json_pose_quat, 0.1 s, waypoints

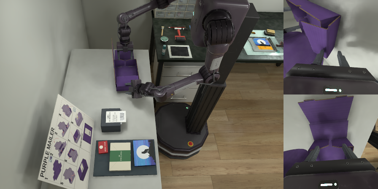R 511 -131 80, -3 15 -99, -99 -17 0, 78. L 471 143 75, 62 -48 -62, -13 72 -68, 45. Base. Camera 394 1023 1157, -1 -61 -79, -100 -5 5
{"right": {"position": [0.511, -0.131, 0.080], "rotation": [0.047, -0.762, 0.643, 0.059], "gripper": 0.078}, "left": {"position": [0.471, 0.143, 0.075], "rotation": [0.286, -0.178, 0.882, -0.329], "gripper": 0.045}, "base": [0.000, 0.000, 0.000]}

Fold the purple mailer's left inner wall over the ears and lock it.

{"right": {"position": [0.509, -0.132, 0.072], "rotation": [0.049, -0.762, 0.643, 0.059], "gripper": 0.079}, "left": {"position": [0.476, 0.117, 0.085], "rotation": [0.285, -0.176, 0.887, -0.317]}}
